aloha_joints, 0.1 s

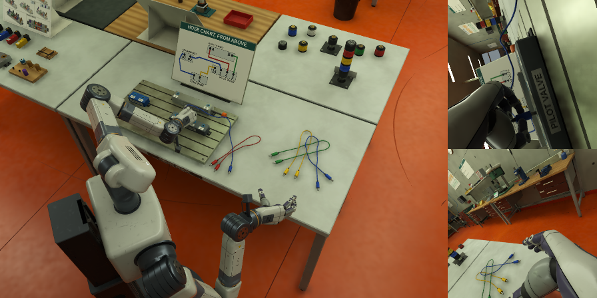R joints 22 9 -21 140 0 -88 95, 520 -82 235, 58 72 -38, 76 -65 -6, 96, tips 15 -12 123, 21 106 124, 4 106 125, -13 107 122, -28 104 102. L joints 44 95 -80 126 -9 -74 45, 416 578 79, 10 91 -41, -100 9 -3, 2, tips 16 -34 106, 18 -57 108, 6 -46 63, -10 -44 56, -22 -43 50. Torso joints 631. Base. Camera 91 -665 1400, 24 57 -78, 90 -42 -4
[0.766, 1.657, -1.403, 2.194, -0.154, -1.286, 0.784, 0.02, 0.016, -0.034, 0.106, 0.018, -0.057, 0.108, 0.006, -0.046, 0.063, -0.010, -0.044, 0.056, -0.022, -0.043, 0.050, 0.376, 0.162, -0.368, 2.445, 0.001, -1.539, 1.664, 1.00, 0.015, -0.012, 0.123, 0.021, 0.106, 0.124, 0.004, 0.106, 0.125, -0.013, 0.107, 0.122, -0.028, 0.104, 0.102, 0.631, 0.000, 0.000, 0.000]

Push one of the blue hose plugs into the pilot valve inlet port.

[0.763, 1.655, -1.406, 2.189, -0.153, -1.281, 0.787, 0.00, 0.019, -0.048, 0.098, 0.021, -0.043, 0.099, 0.006, -0.046, 0.063, -0.010, -0.044, 0.056, -0.022, -0.042, 0.050, 0.378, 0.160, -0.370, 2.443, -0.001, -1.540, 1.664, 1.00, 0.015, -0.012, 0.123, 0.021, 0.106, 0.124, 0.004, 0.106, 0.125, -0.013, 0.107, 0.122, -0.028, 0.104, 0.102, 0.630, 0.000, 0.000, 0.000]
